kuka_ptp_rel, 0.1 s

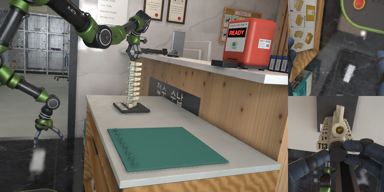R joints -34 56 61 37 -98 123, 611 209 1041, 0 -1 -100, 21 -98 1, 18, tips 0 -17 127, 12 19 130, -12 18 130. L joints 4 -33 92 0 -85 0, 165 227 548, 24 2 -97, -97 -7 -24, 126, tips 0 75 145, 12 -74 147, -12 -74 147. Torso joints 583. Base. Camera 172 -1076 1118, 38 90 -21, 93 -36 9

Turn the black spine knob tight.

R: PTP_REL {A1 -0.96, A2 -1.37, A3 2.70, A4 -6.23, A5 2.63, A6 9.24}
R: GRIP(3.4)
R: SET_thumb({thumb_x 0.0, thumb_y -1.5, thumb_z 1.4})
R: SET_index({index_x 0.0, index_y 2.6, index_z 1.8})
R: SET_middle({middle_x 0.0, middle_y 2.1, middle_z 1.5})
